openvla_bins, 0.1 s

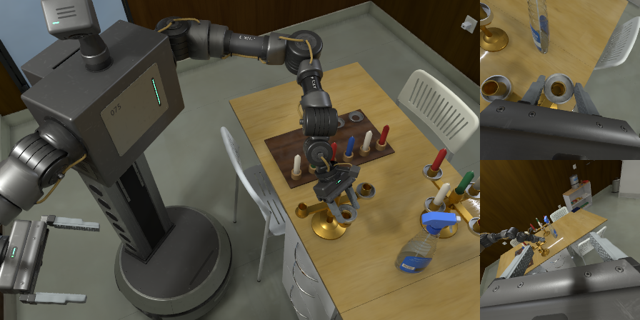R -260 171 672, 97 13 21, -1 87 -49, 110. L 307 147 1135, 47 84 28, -75 55 -37, 57. Camera 1195, -6 -62 -78

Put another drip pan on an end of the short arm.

128 128 128 128 128 128 255 128 129 129 128 128 128 108
